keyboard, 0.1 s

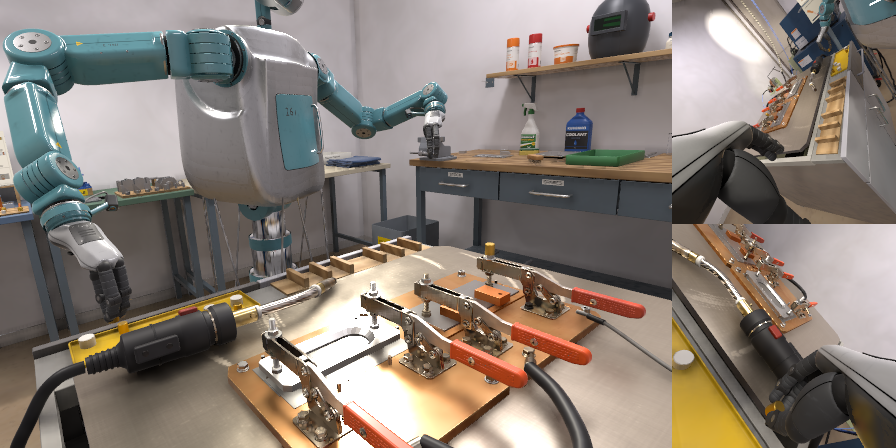R -358 258 579, -1 100 -1, 77 0 -64, 8, tips 15 35 124, 24 57 125, 6 58 125. L 286 116 1279, -3 98 -17, 16 18 97, 96, tips 15 12 123, 21 -106 124, 4 -106 125. Base. Camera 1119, -1 24 97, 100 6 0

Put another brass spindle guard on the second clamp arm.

R> d18 r8 e1 x8 index 0 0 1
